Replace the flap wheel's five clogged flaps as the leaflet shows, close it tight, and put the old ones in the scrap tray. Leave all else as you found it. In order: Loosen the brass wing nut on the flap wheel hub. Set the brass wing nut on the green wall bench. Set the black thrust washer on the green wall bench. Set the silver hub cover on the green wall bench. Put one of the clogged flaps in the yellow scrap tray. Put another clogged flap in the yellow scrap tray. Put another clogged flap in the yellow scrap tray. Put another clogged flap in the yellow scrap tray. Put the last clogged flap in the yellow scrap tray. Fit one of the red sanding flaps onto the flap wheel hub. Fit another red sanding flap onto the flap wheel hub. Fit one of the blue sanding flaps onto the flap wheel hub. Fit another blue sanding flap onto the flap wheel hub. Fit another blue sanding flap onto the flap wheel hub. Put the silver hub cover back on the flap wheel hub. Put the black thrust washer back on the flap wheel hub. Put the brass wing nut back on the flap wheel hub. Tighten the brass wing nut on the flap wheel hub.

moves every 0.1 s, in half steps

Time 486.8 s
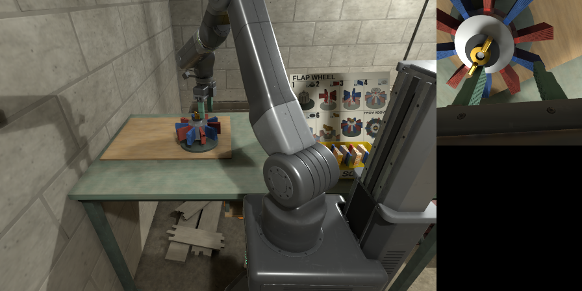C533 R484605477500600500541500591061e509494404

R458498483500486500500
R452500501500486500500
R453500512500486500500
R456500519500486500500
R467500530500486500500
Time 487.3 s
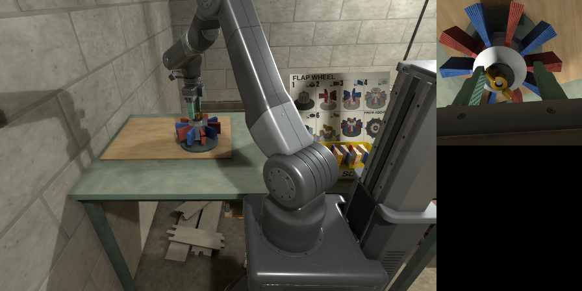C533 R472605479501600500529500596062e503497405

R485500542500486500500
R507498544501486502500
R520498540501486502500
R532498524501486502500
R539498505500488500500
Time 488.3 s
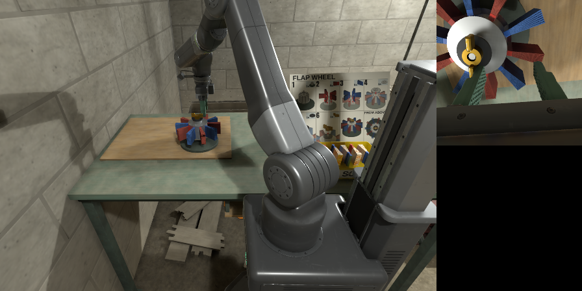C533 R482606483500600500505500600061e507497408

R484498453500486500500
R470500467500484500500
R461500480500486500500
R471500479
R488498474498498501500
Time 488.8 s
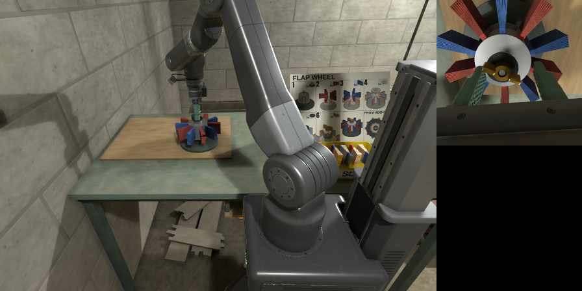C533 R475606475500600500494500600062e505495404

R501498481
R504498493500500500500
hold
hold
R499498498500482500500
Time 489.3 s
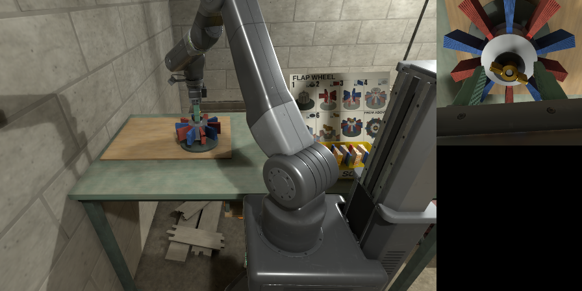C533 R475606473500600500492500600062e505494402

R499498498500464500500
R501498498500462500500
R501498498500468500500
R501498498500480500500
hold
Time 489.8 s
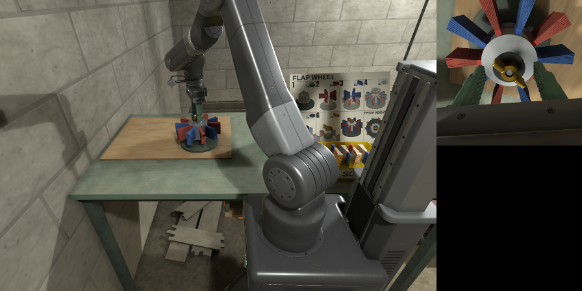C533 R475606473500600500466500594062e505495402

hold
R501500498500500500474
hold
hold
hold
hold
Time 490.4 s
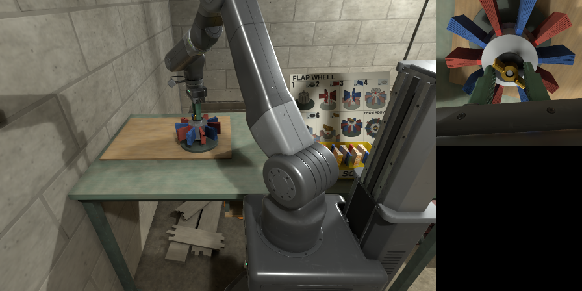C533 R475606473500600500466500594036e505495403

hold
R502498499500504500500
R502498499500526500500
R501498498502550499500
R499498498502574499500
R501498498500588500500
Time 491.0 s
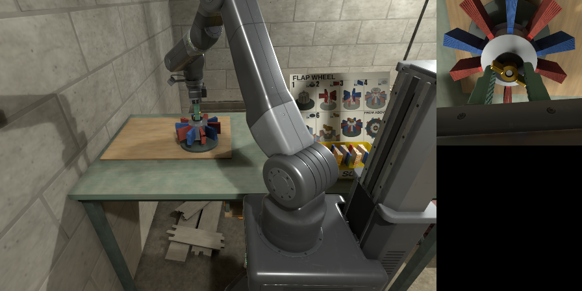C533 R475606473500600500499500600036e505495402

R501498498501594502500
R501498498500590500500
R501498498500574500500
R501498498500558500500
R501498498500540500500
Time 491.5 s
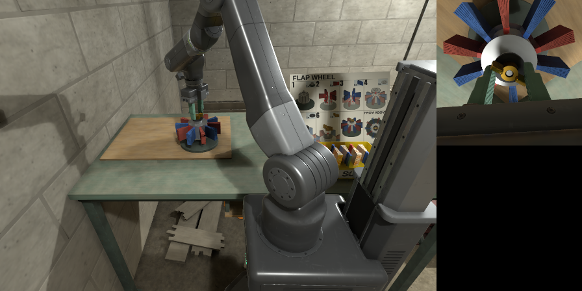C533 R475606473500600500564500577036e505495402

R501498498500526500500
R501498498500516500500
hold
hold
R501498498500492500540
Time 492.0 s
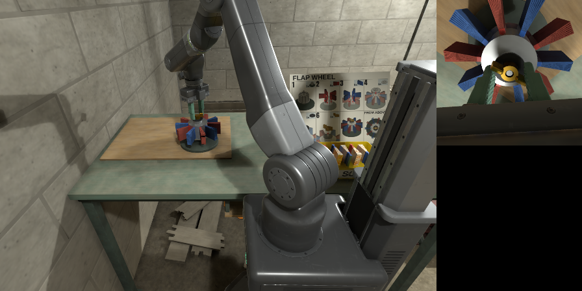C533 R475606473500600500571500570037e505495402

R501496498500478500540
R501486498500482500540
R501472498500494500540
R501448498501500502540
R505426494500502500540
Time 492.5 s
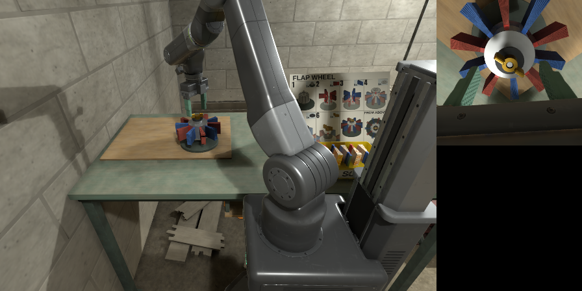C533 R475598473500600500563500578077e506493400

R513412482500500500534
R523414464500500500500
R536426446
R544442437
R543458440
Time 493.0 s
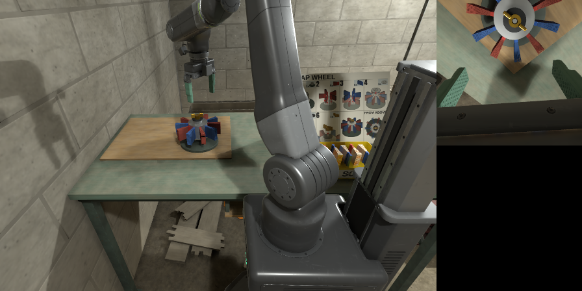C533 R483579461500600500563500578110e517483386

R535468448
R525480464
R514488477
R507494490
hold
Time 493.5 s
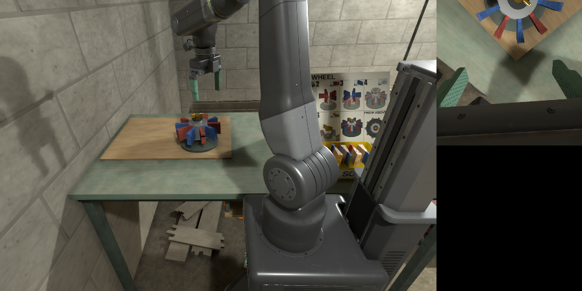C533 R488575455500600500563500578110e523479377

hold
hold
hold
hold
hold
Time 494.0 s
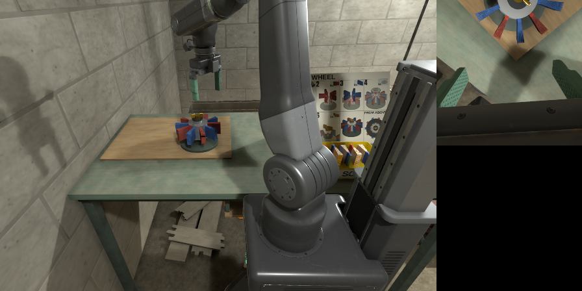C533 R488575455500600500563500578110e523479377

hold
hold
hold
hold
hold
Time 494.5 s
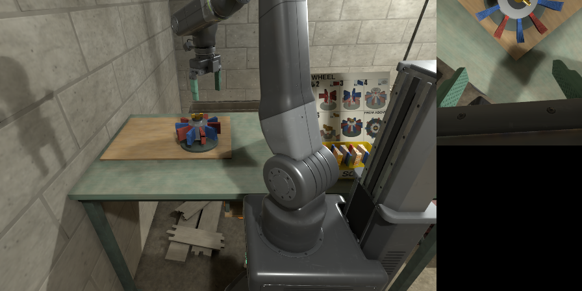C533 R488575455500600500563500578110e523479377

done
